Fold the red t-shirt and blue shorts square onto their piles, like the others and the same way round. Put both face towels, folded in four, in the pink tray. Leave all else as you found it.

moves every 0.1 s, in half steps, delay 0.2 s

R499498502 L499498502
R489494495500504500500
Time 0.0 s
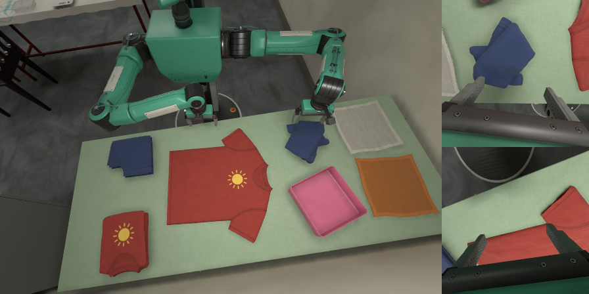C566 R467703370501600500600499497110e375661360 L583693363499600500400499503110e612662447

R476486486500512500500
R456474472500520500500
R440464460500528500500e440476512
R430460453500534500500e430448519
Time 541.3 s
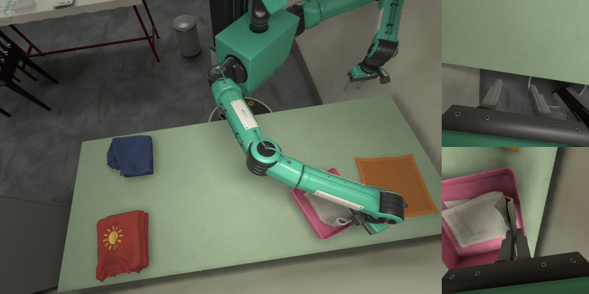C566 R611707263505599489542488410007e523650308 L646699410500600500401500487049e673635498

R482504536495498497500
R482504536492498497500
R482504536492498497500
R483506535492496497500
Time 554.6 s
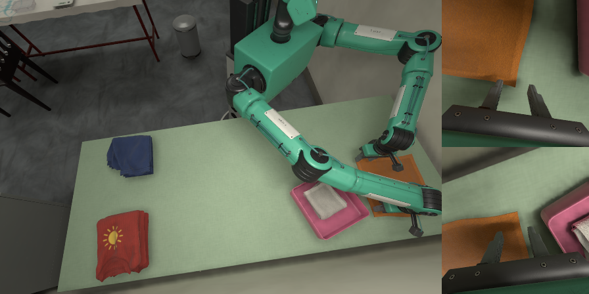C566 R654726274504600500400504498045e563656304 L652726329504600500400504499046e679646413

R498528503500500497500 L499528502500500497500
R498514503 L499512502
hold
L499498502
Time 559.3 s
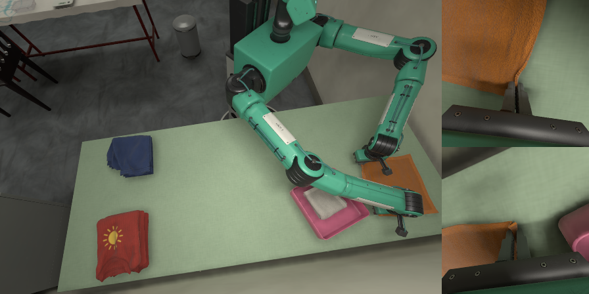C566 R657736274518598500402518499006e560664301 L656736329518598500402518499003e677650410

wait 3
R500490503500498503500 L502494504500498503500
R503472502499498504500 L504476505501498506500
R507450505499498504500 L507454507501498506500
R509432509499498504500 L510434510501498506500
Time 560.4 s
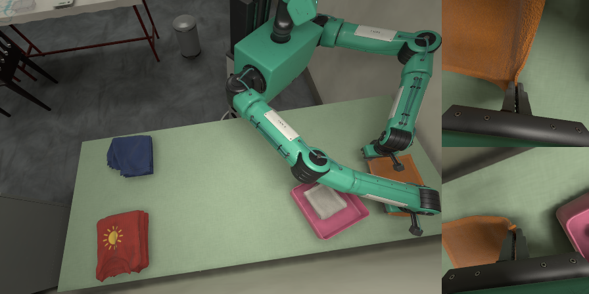C566 R660724276513599501401513497004e563658304 L658724330513599501401513497003e680645414

R512430525498498506500 L512430525499498504500e513476531
R505434528500498507500 L505434528499498504500e511478530
R501434530 L501436530501498506500e508474530
R496434534499498504500 L494434533501498506500
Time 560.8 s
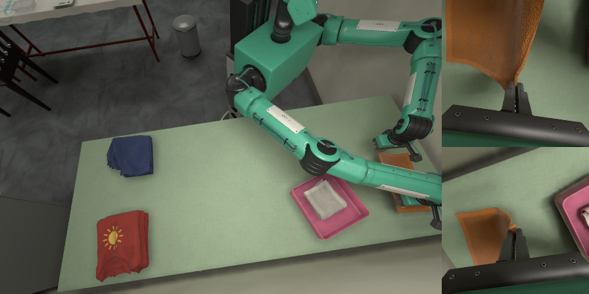C566 R663709280510600501401510495004e569651309 L661710335510600501401510495003e682638421

R491434538499498504500 L491434538
R487434542499498504500 L487432542500498503500
R487434547499498504500 L485434546499498504500
R486436548499498504500 L483438549499498504500e505472538
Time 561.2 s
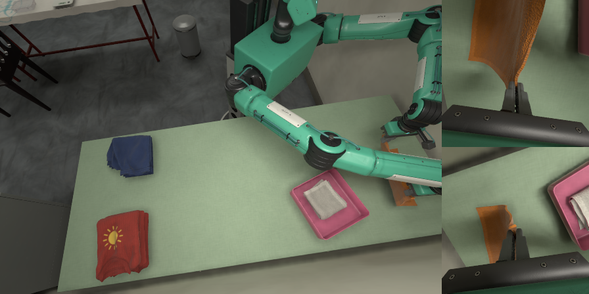C566 R663696287506600500400506494004e569643311 L660696341506600501400506494003e684632429

R484442550501498506500 L480442549501498506500e504472539
R482448551 L477448550
R479456551499498504500 L477456550502498504500
R479464551499498504500 L474462550500498503500
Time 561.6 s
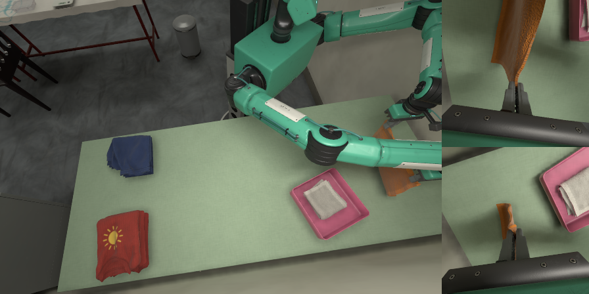C566 R661683296503600500400503493004e567635311 L657683351503600500400503493003e686625438

R475466553500498503500 L472466554500496503500
R471468555502498501500 L465470556
R463472557502496501500 L460472557500498503500e501482537
R457476558500496503500 L454474558500498503500
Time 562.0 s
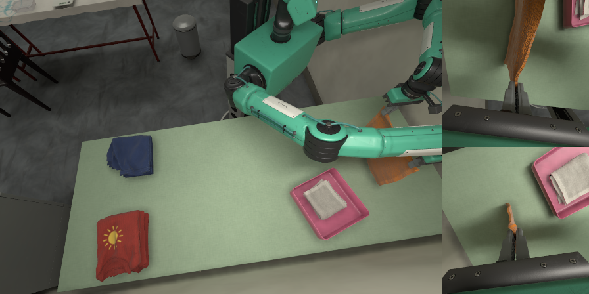C566 R657675307501600500400501492004e563629311 L652675361501600500400501491003e687622446

R454478558 L451478559
R453482557500498503500 L450482558502496501500
R452488554 L448488554
R450494550500498503500e471482492 L447494551e496486519
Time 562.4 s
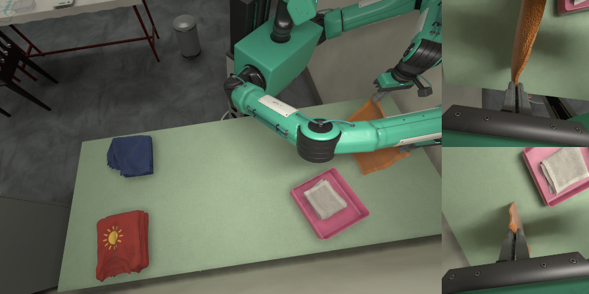C566 R649670319500600500401500490004e556623309 L643670373500600500401500490003e687618454

R450496548 L445496547500498500500e494484515
R446498545500498500500 L442496548e492484511
R443498543 L440498544502498501500e492484504
R441498539502498501500 L440500541e490482500
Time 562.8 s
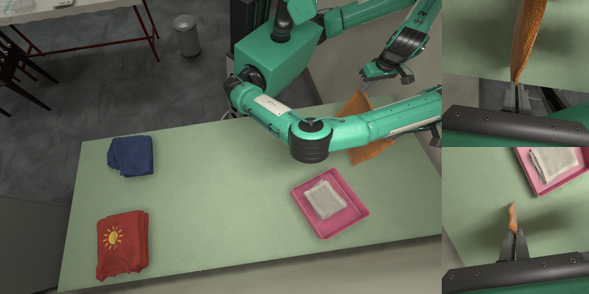C566 R639668330499600500401499489004e549619307 L632668384500600500401500488003e686615459

R450498533 L448500532
R462498522 L461498524
R479498512500498500500 L479498512499498502500
hold
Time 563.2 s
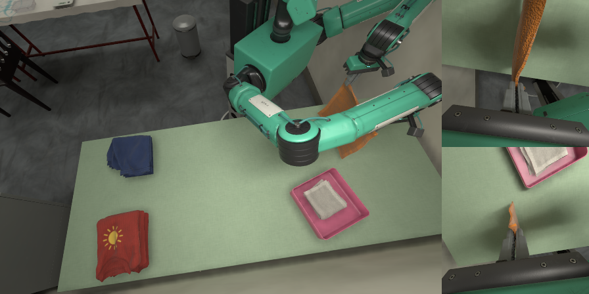C566 R628668338500600500401500487004e541617305 L621668392500600501401500487003e683611459

hold
hold
hold
hold
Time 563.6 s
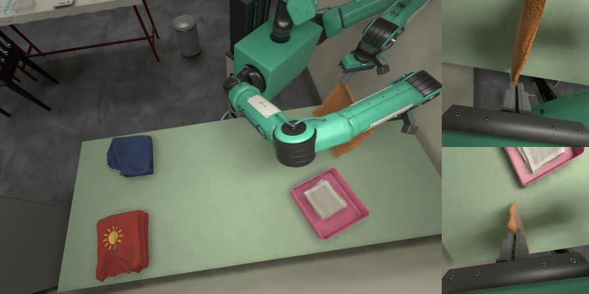C566 R625668340500600500401500487004e539617305 L618668394499600500401499486003e683610459

L496498502
R498498499 L494498501
hold
hold
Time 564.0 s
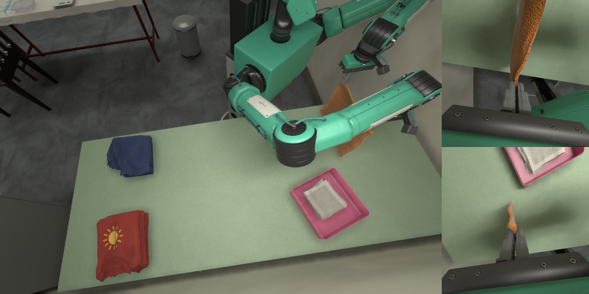C566 R625668340500600500401500487004e539617305 L618668394499600500401499486003e683610459

hold
hold
hold
hold
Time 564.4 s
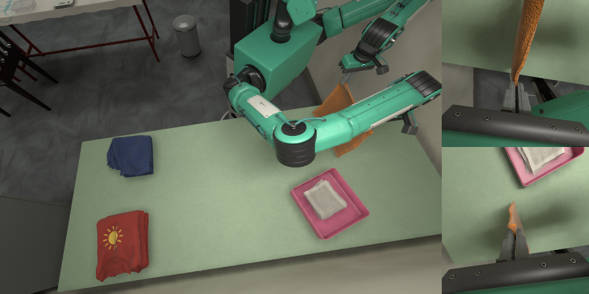C566 R625668340500600500401500487004e539617305 L618668394499600500401499486003e683610459

hold
hold
hold
hold
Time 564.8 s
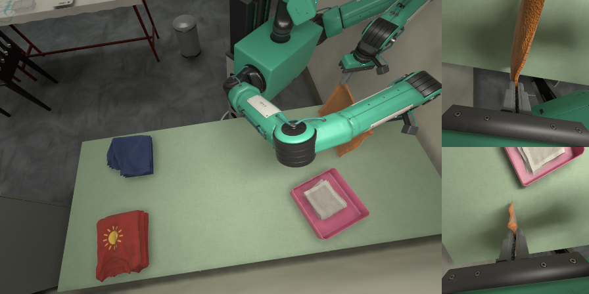C566 R625668340500600500401500487004e539617305 L618668394499600500401499486003e683610459

hold
hold
hold
hold
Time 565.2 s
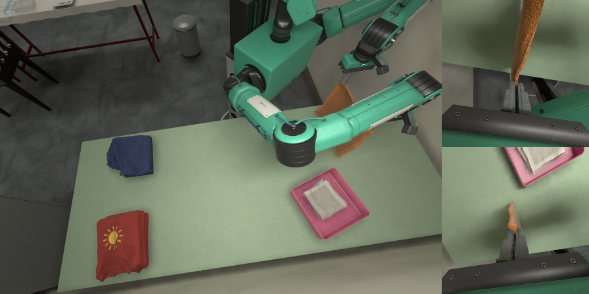C566 R625668340500600500401500487004e539617305 L618668394499600500401499486003e683610459

hold
hold
hold
hold
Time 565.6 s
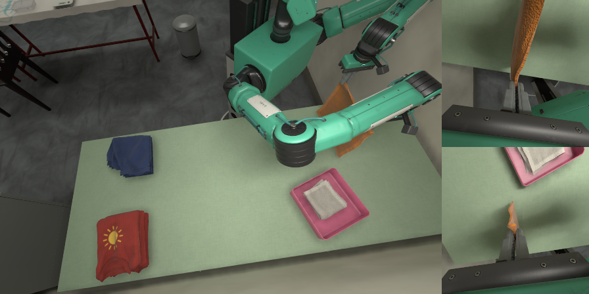C566 R625668340500600500401500487004e539617305 L618668394499600500401499486003e683610459

hold
hold
hold
hold
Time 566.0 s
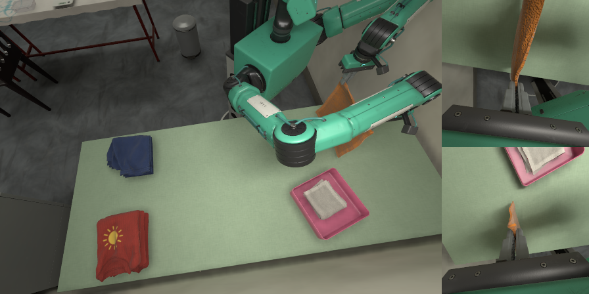C566 R625668340500600500401500487004e539617305 L618668394499600500401499486003e683610459

hold
hold
hold
hold
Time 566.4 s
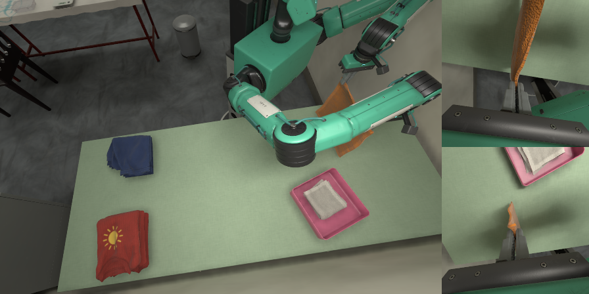C566 R625668340500600500401500487004e539617305 L618668394499600500401499486003e683610459

hold
hold
hold
hold
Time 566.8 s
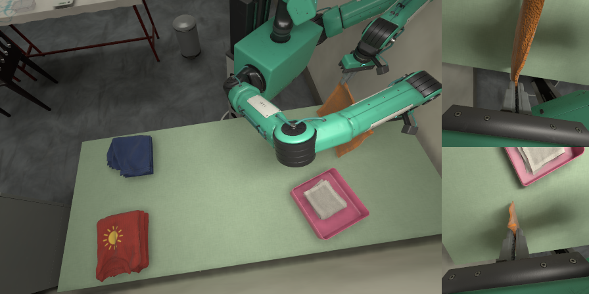C566 R625668340500600500401500487004e539617305 L618668394499600500401499486003e683610459

hold
hold
hold
hold
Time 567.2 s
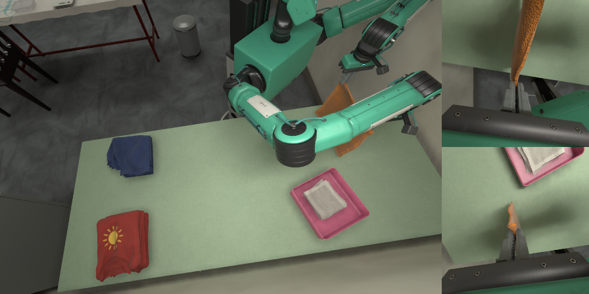C566 R625668340500600500401500487004e539617305 L618668394499600500401499486003e683610459

hold
hold
hold
hold
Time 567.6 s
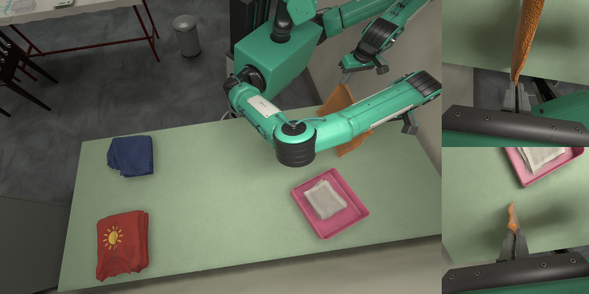C566 R625668340500600500401500487004e539617305 L618668394499600500401499486003e683610459

R496510502499500502500 L499510502502500501500
R498524503499500504500 L502524501500500503500
R504536505498500506500 L508536503498500506500
R511542505500500507500 L514542505498500506500
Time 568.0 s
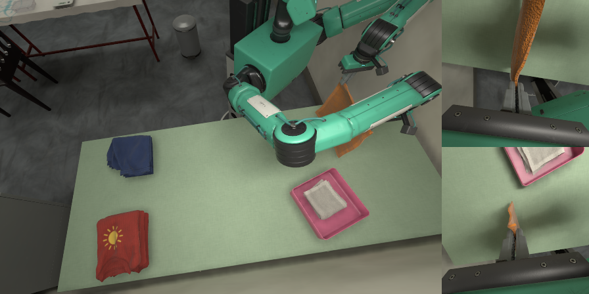C566 R625670340499600500401499487004e539617304 L618670394499600501401499487003e683610459

R523542506500500507500 L523542506500500507500
R531540505498500506500 L531540507500500507500e523538526
R537538506498500506500 L537538506498500506500
R539536508 L539536508498500503500
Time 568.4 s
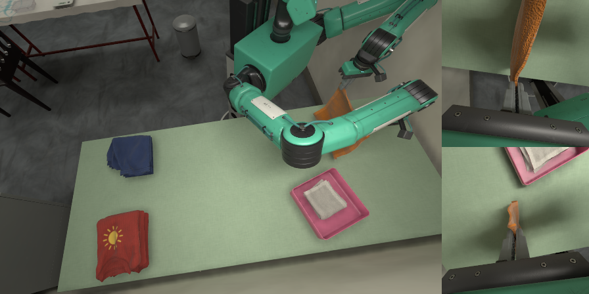C566 R629679341494600500401494487004e545621305 L622678394494600500401494487003e687617460

R538536505 L537536506
R538536505 L538534505
R540534506 L540534506
R540532506 L541532507
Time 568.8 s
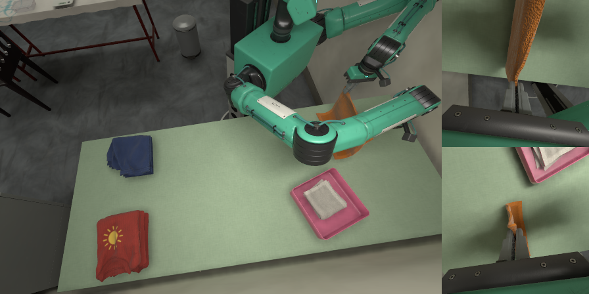C566 R637687342491600499401491487004e554625308 L630687396492600499401492487003e692624467

R540532506500498497500 L540532506501500498500
R540532506 L540532506
R540532506500500497500 L541532504501500496500e507520522
R541532507499500494500 L543530505499500494500
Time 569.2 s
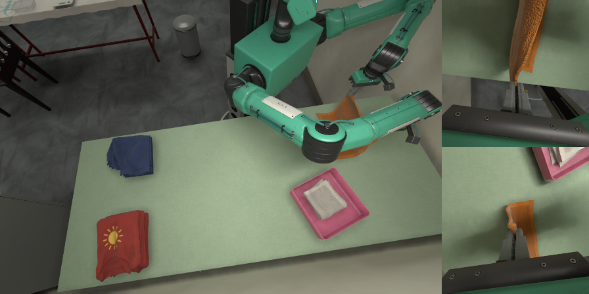C566 R646694343492600499401492486004e562629311 L639694397492600500401492487003e694631473

R541532507500500493500 L543530505500500493500
R543530505500500493500 L543530505
R544530507 L543530505502498494500
R543530505501500496500 L541528507500498493500
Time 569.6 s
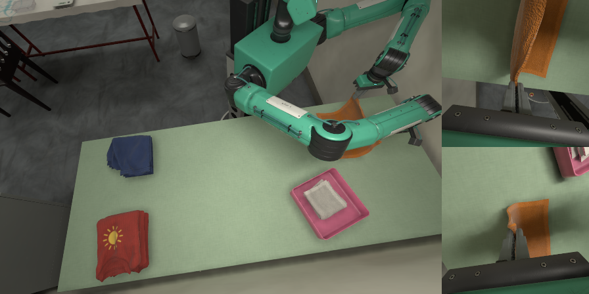C566 R655701344496600500401496487004e569634314 L649701398496600500401496487003e696636478

R533522506502500494500 L533522506
R522516503 L525516503500500497500
R512506501500500497500
L502500501
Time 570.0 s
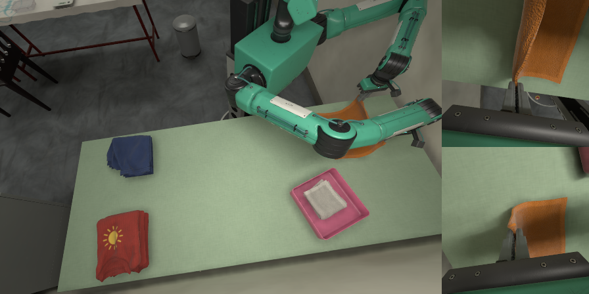C566 R664707345499600500401499487004e575639317 L657707399499600500401499486003e696640482

hold
L497498500
L497498500501500498500
hold
hold
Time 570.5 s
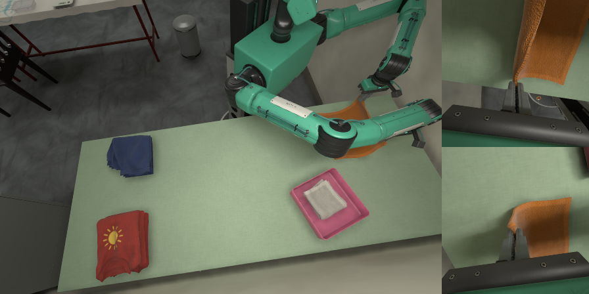C566 R665708345499600500401499487004e577640318 L658708399500600500401500487003e697641482

hold
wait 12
R488498499500500497500 L488500499500500497500
R478500500501500496500 L480502498501500496500
R466502496501500491500 L467502494500502493500e499484467
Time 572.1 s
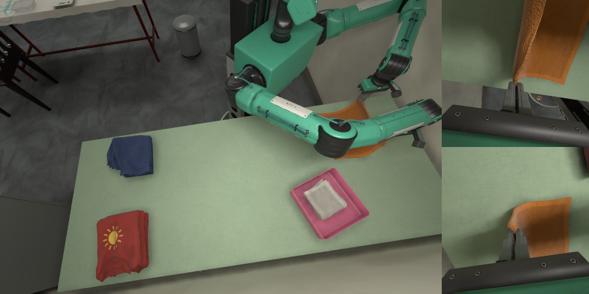C566 R665708345500600500401500487004e577640318 L658708399500600501401500487003e697641482

R459504496502500490500 L460504494500502490500
R457506495502500490500 L457506495501500488500
R459506496501500488500 L458508497501500488500
R459508496501500488500 L461510497501500488500
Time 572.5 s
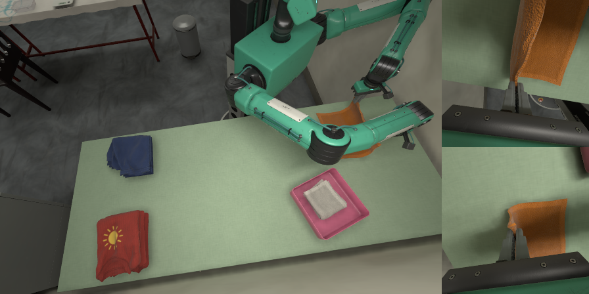C566 R658709345506600501401506487004e570639313 L652709398506600501401506488003e696638476

R459510496502500487500e453496470 L461510497502500487500
R459512496503500485500 L461510497503502485500
R459512496503500485500 L461512497501502484500
R461514497503500485500 L461516497501500484500
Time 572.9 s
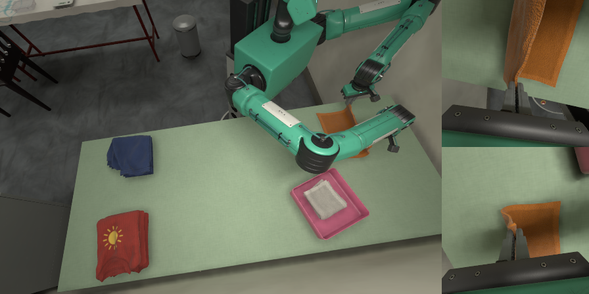C566 R650711344515599502402515487004e560638306 L644711398515599502402515488003e695634465

R462518498503502485500 L463518496502500487500
R465522498502502487500 L467520499502500487500
R467524499502500487500 L468524500502500487500
R468526500502500487500 L470528498501502488500e474496428
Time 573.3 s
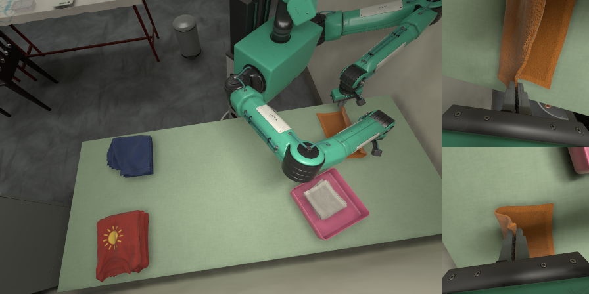C566 R643715343525597503404525489004e550639300 L636715397525597503404525489003e692632450

R470530498502500487500 L470530498501502488500e474502428
R471532497501500488500 L471530499501500488500
R474532499501502488500 L474532499501500488500
R476532500501502488500 L478534500502500487500
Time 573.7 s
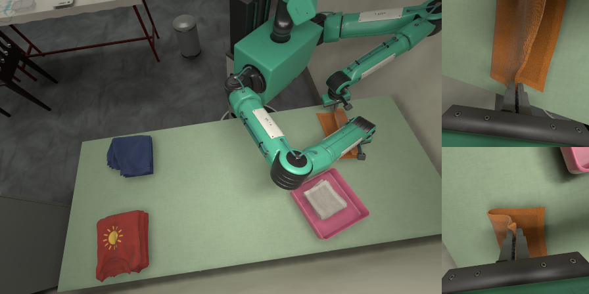C566 R636721342534594504407534489004e542642295 L630721396534594504407534490003e687631434

R478532500501500488500 L480532501501502488500
R483526500501500488500 L483526500501502491500
R489520502501500491500 L490520500500500493500
R494510501 L494510501
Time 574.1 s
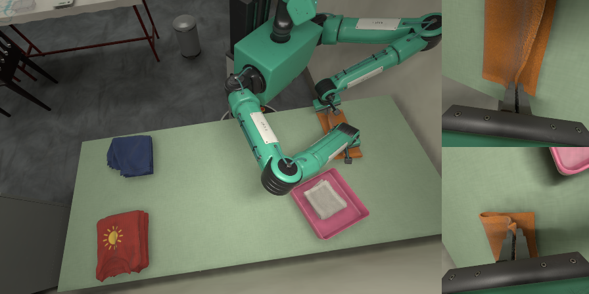C566 R632728342541591505410542490004e535647292 L626728396542591504410542491003e681635420

hold
hold
hold
hold
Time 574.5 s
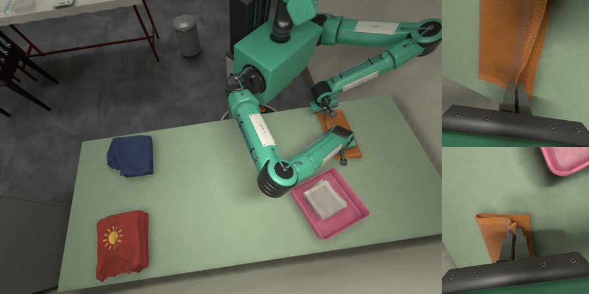C566 R631730342544590505411544490004e533650291 L625730396544590505411544490003e678637416

hold
R502498501 L500500503
hold
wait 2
R496502502498500499500 L497502500501500498500
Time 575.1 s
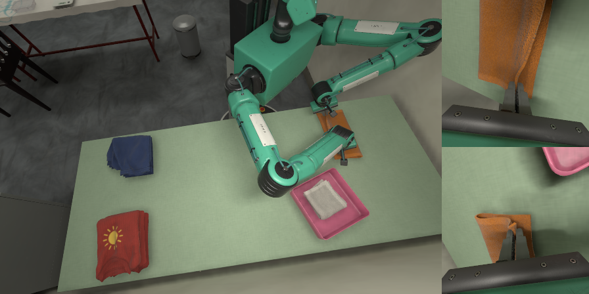C566 R631730342544590505411544490004e533650291 L625730396544590505411544490003e679637416

R493506503500500497500 L494504501501500496500
R492510501501502496500e492504497 L492508501
R490510500499502494500e492506497 L490510500501500496500
R490508503 L492510501
R492508501500500497500 L492508501500500497500
